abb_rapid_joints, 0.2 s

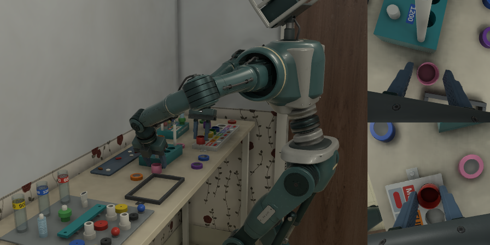R joints 87 15 -107 101 -92 59 -15, 375 48 47, -5 25 -97, 98 19 0, 37. L joints 85 88 -111 104 -66 55 -77, 361 377 36, 9 -47 -88, -98 -19 0, 52. Torso joints 380. Base. Camera -495 1487 557, 53 -81 -26, -84 -55 -1
T_ROB_R: MoveAbsJ [87.4,15.0,-106.8,101.3,-91.8,58.9,-15.4], vmax, fine, tool0;
T_ROB_R: g_MoveTo 36.9;
T_ROB_L: MoveAbsJ [85.4,88.3,-110.9,104.4,-66.1,54.8,-77.2], vmax, fine, tool0;
T_ROB_L: g_MoveTo 51.9;
Set_torso [380.1];
Set_base [0.0,0.0,0.0];

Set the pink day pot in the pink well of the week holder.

T_ROB_R: MoveAbsJ [86.1,14.7,-107.7,100.4,-93.1,57.8,-15.5], vmax, fine, tool0;
T_ROB_R: g_MoveTo 34.0;
T_ROB_L: MoveAbsJ [85.6,87.6,-112.6,103.7,-65.7,53.5,-78.0], vmax, fine, tool0;
T_ROB_L: g_MoveTo 33.9;
Set_torso [384.2];
